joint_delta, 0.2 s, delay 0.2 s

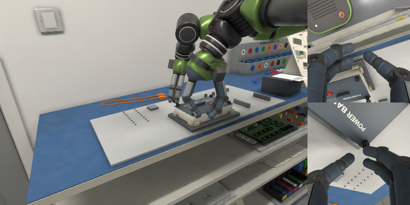R joints -52 22 70 -24 -83 -82, 431 224 75, -8 34 -94, -75 60 28, 13, tips 0 -15 146, 12 15 145, -12 14 146. L joints -11 -41 133 -39 -82 -103, 233 262 104, 0 1 -100, 44 90 1, 14, tips 0 16 145, 12 -15 147, -12 -15 146. Torso joints 740. Base. Camera -104 566 308, 84 -41 -36, -46 -89 -7

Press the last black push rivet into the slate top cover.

R498499476494520512499t500500500i500499504m500500500 L504502501501500495499t500500500i500500500m500499500 T499 B500500500
